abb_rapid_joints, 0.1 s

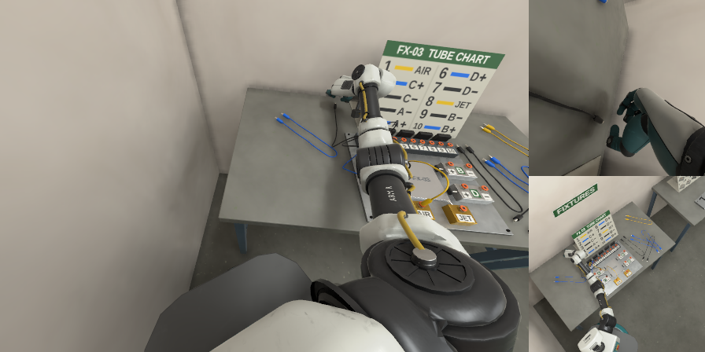R joints 57 48 52 53 -57 -81, 622 -683 45, 38 -55 -74, 83 56 0, 11, tips 18 28 106, 18 65 108, 6 43 74, -10 41 66, -21 39 59. Torso joints 208. Base. Head -27 48. Camera 142 -41 486, 46 -30 -84, -45 -89 7
MoveAbsJ [56.6,48.1,51.7,52.6,-56.9,-81.1], vmax, fine, tool0;
g_MoveTo 11.1;
Set_thumb [17.7,28.2,106.1];
Set_index [17.7,65.4,107.7];
Set_middle [6.2,43.3,74.0];
Set_ring [-9.8,40.6,65.8];
Set_little [-21.0,39.4,59.4];
Set_torso [207.6];
Set_base [0.0,0.0,0.0];
Set_head [-26.9,48.0];

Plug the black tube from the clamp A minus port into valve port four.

MoveAbsJ [53.0,49.3,55.7,53.5,-54.8,-79.6], vmax, fine, tool0;
Set_thumb [17.8,27.8,106.5];
Set_index [17.6,65.3,107.6];
Set_middle [6.2,43.2,73.9];
Set_little [-20.8,39.4,59.6];
